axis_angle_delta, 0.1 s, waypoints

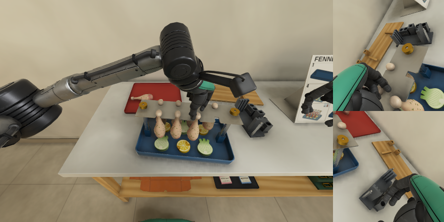R 386 -416 210, -1 0 -100, 94 33 -1, 35, tips 15 22 124, 23 72 125, 6 71 125, -10 40 66, -21 39 60. L 424 -97 186, 0 0 -100, -75 66 0, 21, tips 15 -22 125, 16 -72 125, 6 -44 72, -10 -40 63, -22 -39 57. Base. Head 0 34. Camera 160 0 443, 72 0 -69, 0 -100 0

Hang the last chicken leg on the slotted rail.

right position: 0.0 0.0 0.0; rotation: -0.07 0.15 -0.99 0.3; gripper: 3.5; thumb: 0.0 -0.1 0.0; middle: 0.0 0.0 0.0; ring: 0.0 0.0 -0.1; little: 0.0 0.0 0.0
left position: 3.0 3.1 2.3; rotation: 0.01 -0.05 -1.00 0.5; gripper: 2.2; thumb: 0.0 0.1 0.0; index: -0.1 -0.1 0.0; middle: 0.1 0.1 0.2; ring: 0.0 0.0 0.2; little: 0.0 0.0 0.3
base: 0.0 0.0 0.0
head: -0.1 0.0
